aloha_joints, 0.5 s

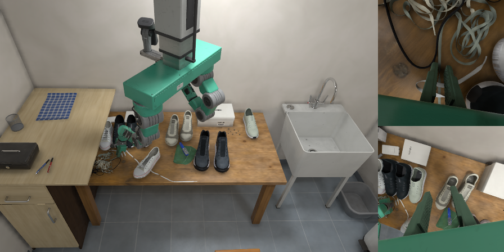R joints 14 -51 59 116 129 133 -43, 335 -332 1179, 32 -12 -94, -36 -93 0, 39. L joints -21 14 9 41 135 76 75, 463 150 760, 15 32 -93, 91 -42 0, 15. Torso joints 496. Base. Camera -743 977 2363, 41 -61 -68, -81 -58 3
[-0.369, 0.241, 0.161, 0.709, 2.363, 1.320, 1.313, 0.14, 0.250, -0.887, 1.038, 2.030, 2.247, 2.316, -0.756, 0.37, 0.496, 0.000, 0.000, 0.000]

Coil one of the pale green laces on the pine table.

[-0.368, 0.248, 0.154, 0.700, 2.365, 1.310, 1.320, 0.00, 0.250, -0.888, 1.039, 2.030, 2.246, 2.317, -0.757, 0.37, 0.496, 0.000, 0.000, 0.000]
